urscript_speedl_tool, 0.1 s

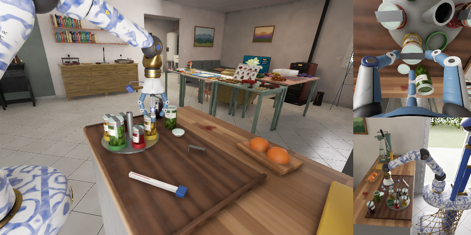R -84 257 649, 0 100 0, -8 0 100, 57, tips 0 -37 147, 32 19 146, -30 18 146. Base. Camera 366, 1 38 93, 100 -3 0

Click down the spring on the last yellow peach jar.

speedl(in_tool([0.002, -0.002, -0.005, 0.00, 0.00, 0.00]), a=5)
rq_move(152)
set_thumb([0.000, -0.010, 0.000])
set_index([0.010, 0.009, 0.003])
set_middle([0.000, 0.000, 0.000])
set_base([0.000, 0.000, 0.00])
